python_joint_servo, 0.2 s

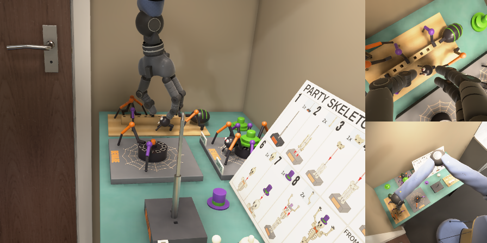R joints 89 26 -112 89 -67 -13 -130, 857 -136 874, 19 -9 -98, 22 -97 13, 42, tips 0 -33 177, 15 31 178, -15 31 178. Torso joints 809. Base. Camera 20 -826 1276, 75 55 -37, 61 -79 8
arm.servo_j([1.558, 0.447, -1.956, 1.551, -1.170, -0.221, -2.275])
arm.gripper.move(0.042)
arm.move_thumb(0.000, -0.033, 0.177)
arm.move_index(0.015, 0.031, 0.178)
arm.move_middle(-0.015, 0.031, 0.178)
torso.move(0.809)
base.move(0.000, 0.000, 0.000)

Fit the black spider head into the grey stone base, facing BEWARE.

arm.servo_j([1.555, 0.447, -1.958, 1.546, -1.167, -0.221, -2.280])
arm.move_index(0.015, 0.032, 0.178)
